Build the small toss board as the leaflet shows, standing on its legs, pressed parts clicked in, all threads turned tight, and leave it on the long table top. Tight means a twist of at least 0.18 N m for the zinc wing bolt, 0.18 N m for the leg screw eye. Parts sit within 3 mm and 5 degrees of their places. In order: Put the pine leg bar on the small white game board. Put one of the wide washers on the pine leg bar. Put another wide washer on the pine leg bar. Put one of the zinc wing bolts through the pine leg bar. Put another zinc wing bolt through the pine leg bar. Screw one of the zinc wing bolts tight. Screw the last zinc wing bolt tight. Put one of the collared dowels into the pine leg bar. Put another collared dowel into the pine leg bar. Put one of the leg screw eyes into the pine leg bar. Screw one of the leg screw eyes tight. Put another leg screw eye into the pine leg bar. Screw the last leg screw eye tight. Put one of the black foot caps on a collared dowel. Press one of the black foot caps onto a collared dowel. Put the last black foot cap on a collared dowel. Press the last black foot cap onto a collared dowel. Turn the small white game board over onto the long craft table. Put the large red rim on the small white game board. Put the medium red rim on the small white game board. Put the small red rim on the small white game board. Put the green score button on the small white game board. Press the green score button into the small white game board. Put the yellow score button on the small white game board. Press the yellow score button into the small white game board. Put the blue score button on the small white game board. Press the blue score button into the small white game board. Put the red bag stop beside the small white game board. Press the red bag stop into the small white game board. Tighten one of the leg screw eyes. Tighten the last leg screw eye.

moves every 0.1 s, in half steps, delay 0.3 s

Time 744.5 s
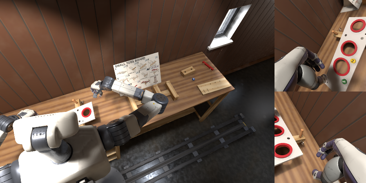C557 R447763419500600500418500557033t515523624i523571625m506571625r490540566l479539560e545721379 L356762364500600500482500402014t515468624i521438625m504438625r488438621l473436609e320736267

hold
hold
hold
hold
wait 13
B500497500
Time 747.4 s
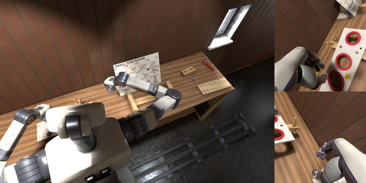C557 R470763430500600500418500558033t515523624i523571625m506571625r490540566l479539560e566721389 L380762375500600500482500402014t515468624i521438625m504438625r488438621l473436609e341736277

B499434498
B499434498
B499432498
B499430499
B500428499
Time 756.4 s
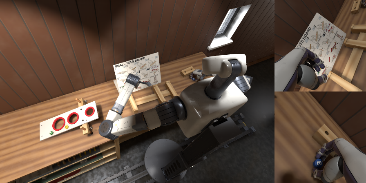C557 R659833516500600500435500576024t516526624i523565625m506566625r490540566l479539560e702737439 L516762439500600500479500402014t515468624i521438625m504438625r488438621l473436609e477736343

Rt501506499m500498499r500500499l500500499
Rt502514497i499497499m500496498r500500497l501500498
Rt502516496i499495498m500493497l501500497
Rt501511497i499495498m500495498r500500497
Ri499493498m499493498r500500497l501500497
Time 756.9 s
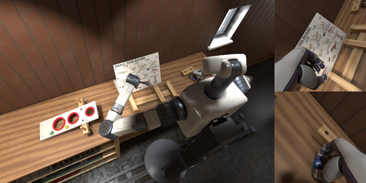C557 R659833516500600500435500576021t515526624i524562625m506563625r490540566l479539559e702737439 L515762439500600500479500402014t515468624i521438625m504438625r488438621l473436609e477736343

Rt500511497r500500497
Rr500500497l500500498
Rt500512497r500500497l500500498
Rt501513497l500501498
Ri499493498m500493497r500501498l500501498
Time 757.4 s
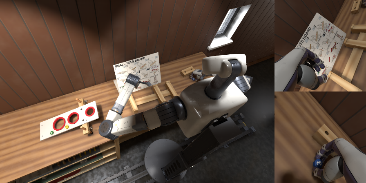C557 R659833516500600500435500576018t516529624i523562625m506562625r490540561l479539555e702737439 L515762439500600500479500402014t515468624i521438625m504438625r488438621l473436609e477736343

Rr500501498
Rt501514496l500501499
Rr499501499l500501499
hold
Rr500501499l500501499
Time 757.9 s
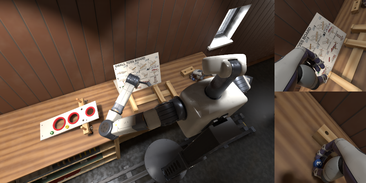C557 R659833516500600500435500576018t516529624i524562625m506562625r490541558l479540552e702737439 L515762439500600500479500402014t515468624i521438625m504438625r488438621l473436609e477736343

hold
hold
Rt500515496i499492498m500492497r499501499
hold
Rt501516495i499492497
Rr500501500
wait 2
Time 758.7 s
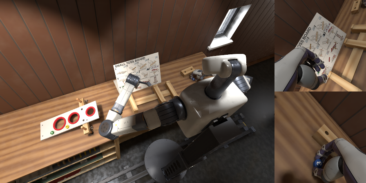C557 R659833516500600500435500576017t515529624i524561625m506562625r490542556l478542551e702737439 L515762439500600500479500402014t515468624i521438625m504438625r488438621l473436609e477736343

hold
hold
R500492500
R500484500
R494470499e519470507
R483458492499498498500
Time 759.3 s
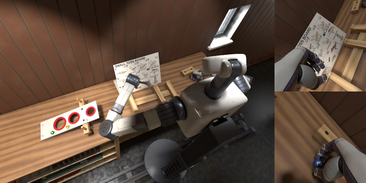C557 R659833516500600500435500576017t515529624i524561625m506562625r490543556l478542551e702737439 L515762439500600500479500402014t515468624i521438625m504438625r488438621l473436609e477736343

R458446480499492496500
R430438467500486493500
R413436459500482493500
R406434456500480493500
R404432456499480491500
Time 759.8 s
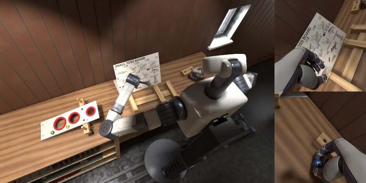C557 R653823513502600500433501574017t515529624i524561625m506562625r490543556l478542551e707729440 L516762439500600500479500402014t515468624i521438625m504438625r488438621l473436609e477737343

R405434458499482491500
R405434458499482491500
R404434456499480491500
R404434456499480491500
R404434456499480491500
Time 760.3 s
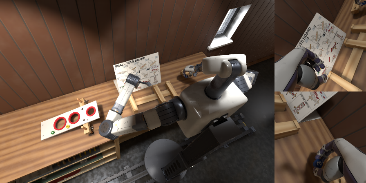C557 R629806502510600501422507562017t515529624i524561625m506562625r490543556l478542551e707727442 L516762439500600500479500402014t515468624i521438625m504438625r488438621l473436609e477737343

R404434456501480490500
R404434456499480491500
R403434454499480491500
R403434454499480491500
R405434455501480490500
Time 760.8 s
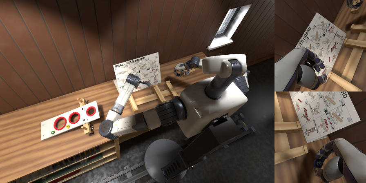C557 R605789491517598504413514547017t515529624i524561625m506562625r490543556l478542551e696731450 L516762439500600500479500402014t515468624i521438625m504438625r488438621l473436609e477737343

R405434455501482490500
R406434456499482491500
R410438459499482491500
R427450466498484494500
R451468477499490496500
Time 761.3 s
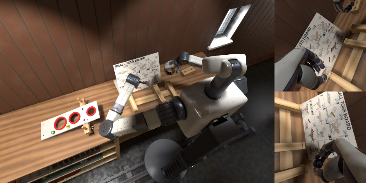C557 R580771480525597507407521532017t515529624i524561625m506562625r490543556l478542551e674734460 L516762439500600500479500402014t515468624i521438625m504438625r488438621l473436609e477737343

R478484488
hold
hold
hold
hold
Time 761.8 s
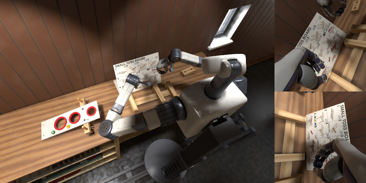C557 R567762474528595509406526522017t515529624i524561625m506562625r490543556l478542551e655732466 L515762439500600500479500402014t515468624i521438625m504438625r488438621l473436609e477737343

hold
hold
B500502500
B500508500
B500516500
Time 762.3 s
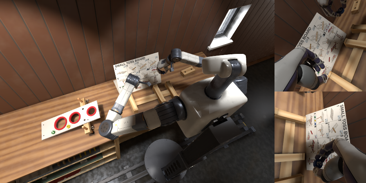C557 R567762474528596509406525522017t515529624i524561625m506562625r490543556l478542551e655732466 L515762439500600500479500402014t515468624i521438625m504438625r488438621l473436609e477737343

B500524500
B500532500
Ri498492497m500491496 B500539500
B500545500
B499550500
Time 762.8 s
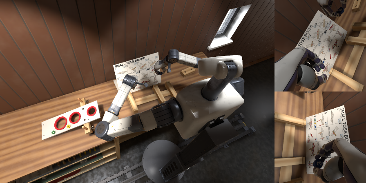C557 R560762471528596509406525522017t515529624i524561625m506562625r490543556l478542551e649732463 L509762436499600500479500402014t515468624i521438625m504438625r488438621l473436609e471737341

B499555500
B500561500
B500564500
B499568500
B499570501
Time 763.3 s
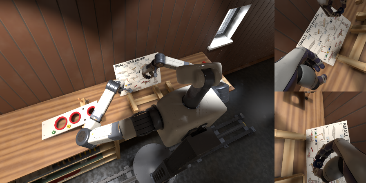C557 R535762459528596509406525523017t515529624i524561625m506562625r490543556l478542551e626732453 L484762424500600500479500402014t515468624i521438625m504438625r488438621l473436609e448737330

B500570501
B500569500
B499569500
B499567500
B500564500
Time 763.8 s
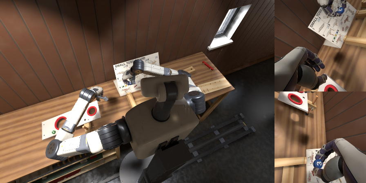C557 R500762443528596509406525522017t515529624i524561625m506562625r490543556l478542551e592732437 L448762408500600500479500402014t515468624i521438625m504438625r488438621l473436609e414737314

B500561500
B499558500
B499552500
B500546500
B500539500
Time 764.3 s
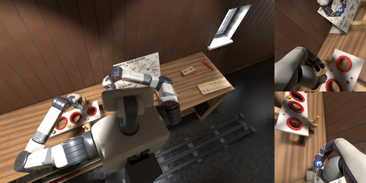C557 R467762428528595509406526522017t515529624i524561625m506562625r490543556l478542551e558732422 L416762393500600500479500402014t515468624i521438625m504438625r488438621l473436609e380737299

B500533500
B500526500
B500518500
B500510500
hold
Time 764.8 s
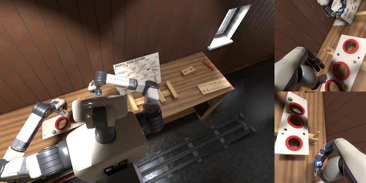C557 R446762419528595509406526522017t515529624i524561625m506562625r490543556l478542551e536732412 L395762383500600500479500402014t515468624i521438625m504438625r488438621l473436609e358737289

hold
hold
hold
hold
hold
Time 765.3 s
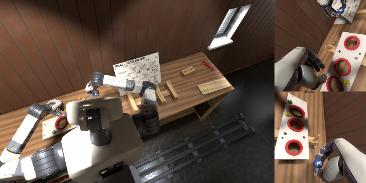C557 R444762417528596509406525522017t515529624i524561625m506562625r490543556l478542551e532732409 L392762382500600500479500402014t515468624i521438625m504438625r488438621l473436609e354737286

hold
hold
hold
hold
hold
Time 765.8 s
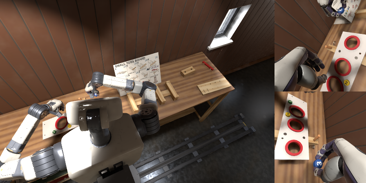C557 R443762417528596509406525522017t515529624i524561625m506562625r490543556l478542551e532732409 L392762382500600500479500402014t515468624i521438625m504438625r488438621l473436609e354737286

hold
hold
hold
hold
hold
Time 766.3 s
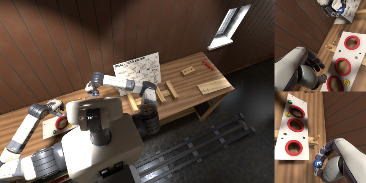C557 R443762417528596509406525522017t515529624i524561625m506562625r490543556l478542551e532732409 L392762382500600500479500402014t515468624i521438625m504438625r488438621l473436609e354737286

hold
hold
hold
hold
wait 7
R491514487 L488514501501500497500
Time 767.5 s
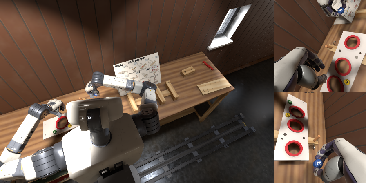C557 R443762417528596509406525522017t515529624i524561625m506562625r490543556l478542551e532732409 L392762382500600500479500402014t515468624i521438625m504438625r488438621l473436609e354737286

R482532469 L473534499501500494500
R469554446 L451560499502500492500
R457572428 L434582498505500489500
R450582418 L424594498506500487500
R450586418 L423596496506502487500
R453584421 L424596498506500487500
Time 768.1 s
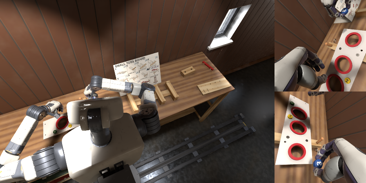C557 R440768411528596509406525522017t515529624i524561625m506562625r490543556l478542551e529736407 L388769382503600500479501402014t515468624i521438625m504438625r488438621l473436609e353736282

R459580427500502500500 L424598498506500487500
R474568450 L424598498506500487500
R491558472 L422596499506500487500
R502542492 L423596500506500487500
R506526498 L428594500505502489500
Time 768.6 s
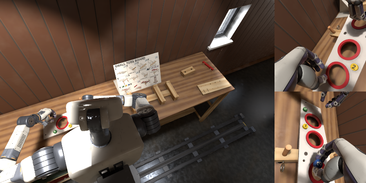C557 R428789391529595509406526523017t515529624i524561625m506562625r490543556l478542551e517748397 L368794382516599505479508403014t515468624i521438625m504438625r488438621l473436609e355737276

R504512502 L442584500504502492500
L461568499503500493500
L483550499
L498538501
L507526503
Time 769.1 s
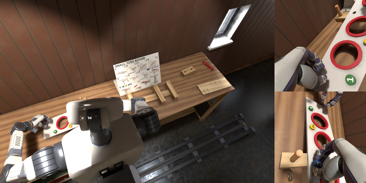C557 R427799388528595509406526523017t515529624i524561625m506562625r490543556l478542551e517751393 L350817382527596509480515403014t515468624i521438625m504438625r488438621l473436609e362747286

L508520502
L506518501
L503516501
L503510501
L502506499
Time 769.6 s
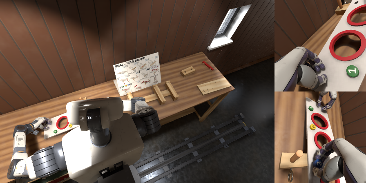C557 R427799388528595509406526523017t515529624i524561625m506562625r490543556l478542551e518751393 L349827382528595509480515403014t515468624i521438625m504438625r488438621l473436609e366751293

hold
hold
R502504503503498501500
R506510506 Lt499500500
R507514507506498501500
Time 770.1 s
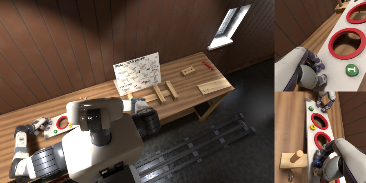C557 R427799388528595509406526523017t515529624i524561625m506562625r490543556l478542551e518751393 L350828383528595509480515403014t516468624i521438625m504438625r488438621l473436609e367751294

R507514507506498501500
R506512506 Lt498500501i500501501
R504510502503500501500
R501508502 L502508499
R501506502 L502508499
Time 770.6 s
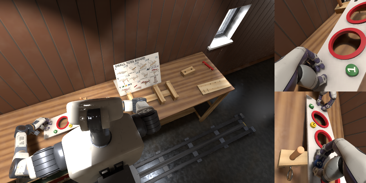C557 R429802389527595513406524523017t515529624i524561625m506562625r490543556l478542551e519752393 L350828383528595509480515403014t516468624i521439625m504438625r488438621l473436609e367751294

Li500499499
hold
hold
hold
Rt501513496i499494498m500493497 Lt497501499
Rt500504499i499498500m500498499
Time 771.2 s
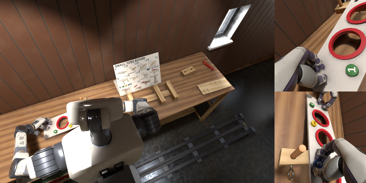C557 R429803389527595514406524523017t515529624i524561625m506562625r490543556l478542551e520752392 L350828383528595509480515403014t516467625i521439625m504438625r488438621l473436609e367751294

Rt500499500i500501500m500501500
Rt500497500i500503500m500503500
Rt500495500i500505500m500505500
Rt500492500i500509500m500510500r500498504l500499504
Rt500495500m500508500r500499503l500499503 Li500500501
Rm500504500r500498507l501498506
Rr500500504l500500503 Lt498501501
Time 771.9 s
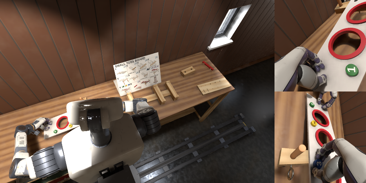C557 R429803389527595514406524523024t515526624i524565625m506565625r490543556l478542551e520752392 L350828383528595509480515403014t515468624i521439625m504438625r488438621l473436609e367751294

Rr500500504l500500503 Lt500500501
Rr500500502l500500502 Lt501500500i500498500
Rr500500502 Lt502500500
Lt502501500
Rr500499501l501500501
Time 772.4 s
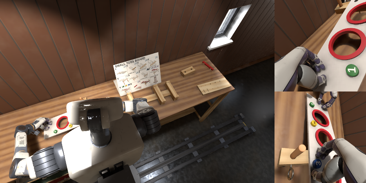C557 R429803389527595514406524523036t515521624i524572625m506572625r490541563l478540557e520752392 L350828383528595510480516403013t513467624i521440626m504438625r488438621l473436609e367751294

R498500501r500499501 Lt502501501
R497496499
R496492501r500500501l500499501
R491486501
R487484502 Lt502502500
R479490504
R474502508
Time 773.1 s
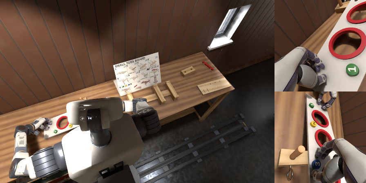C557 R429802389527595514406524523036t515521624i524572625m506572625r490540566l479539559e520752392 L349828383528596509480515403013t514467624i521438625m504438625r488438621l473436609e367751294

R475508509e478494503 Lt502502501i500501500
R483506507
R491502504 Lt502502501
hold
Li500499500
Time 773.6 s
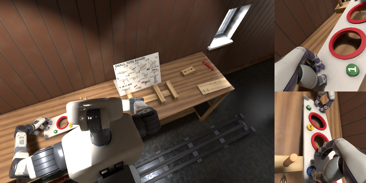C557 R423801391527595514406524523036t515521624i524572625m506572625r490540566l478539560e515751393 L349828383528596509480515403014t515467624i521439625m504438625r488438621l473436609e367751294

hold
Lt502503500
R500504500
R499510498
R501514497 Lt502503501
R502514499
R500514500t500501500
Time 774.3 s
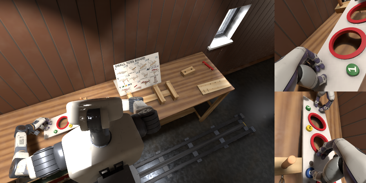C557 R423801391527595514406524523036t515521624i524572625m506572625r490540566l478539560e514751393 L349828383528596509480515403014t515468624i521439625m504438625r488438621l473436609e367751294

R501518502
R503518501
R504518502t502504500
R505518504t503505501 Lt501503501
hold
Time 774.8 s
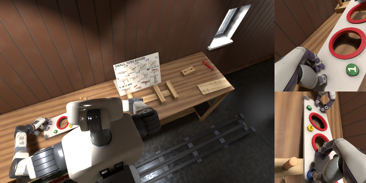C557 R422803390527595514406524523039t513518624i524572625m506572625r490540566l478539560e514751392 L350828383528596509480515403014t516468624i521439625m504438625r488438621l473436609e367751294

Rt504506501
Rt505507500
hold
Rt505508499 Lt500503501
R505512504t506508499
R504504502t506509499
R502488503
R503472505499502503500t503505500
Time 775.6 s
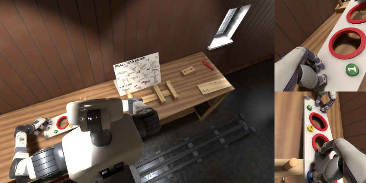C557 R422803390528595514406525523038t513519625i524572625m506572625r490540566l478539560e513751392 L350828383528596509480515403014t516468624i521438625m504438625r488438621l473436609e367751294

R524456522501510504500t498498500i500499500m500499500
R550450539500520507500t497496500 L503506498
R575446559499528513500 L504504499t499502500
R587444570497532514500e598480521
R592446574497532514500e601474519 L503502501t499502500
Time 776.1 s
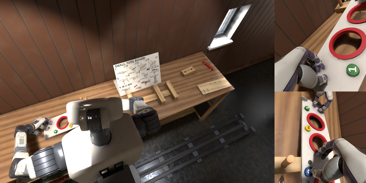C557 R424798392527595513406523525031t518526624i524572625m506572625r490540566l478539560e516750394 L349828383528595509480515403015t516468625i521438625m504438625r488438621l473436609e367751294

R591446572499534513500e601472512 L500500500
R590446570499534513500
R590444570499534513500 L500500500t499500500
R593444572498534516500 L500498500t500499500
R592446571498532516500 L500498500501500502500
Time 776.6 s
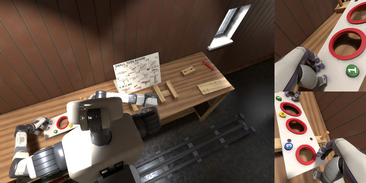C557 R446784409518598506414513550034t515523624i524571625m506571625r490540566l478539560e540745398 L350828383528596509480515403016t515469625i521438625m504438625r488438621l473436609e367751294

R592446571499532513500 L500498500t500498500
R587448567499532513500 L500498500
R569458553499526510500
R546470537500518507500
R522486519 L499500498
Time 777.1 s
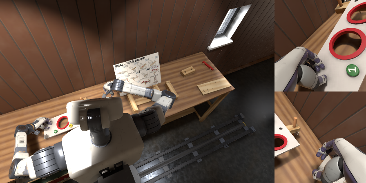C557 R469769426506600501432503573034t515522624i524571625m506571625r490540566l478539560e564735396 L350828383528596509480515403015t515468625i521438625m504438625r488438621l473436609e367751293

hold
R501502502
hold
L500498500
hold
